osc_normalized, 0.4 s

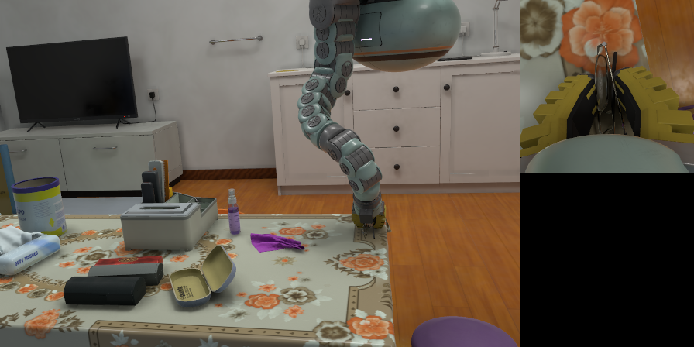R 268 136 21, -43 -37 -82, -65 76 -1, 15. Camera 1171 1062 487, -51 -83 -24, -84 54 -7

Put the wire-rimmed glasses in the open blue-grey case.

[-0.001, 0.000, 0.106, 0.000, 0.000, 0.000, 0.75]
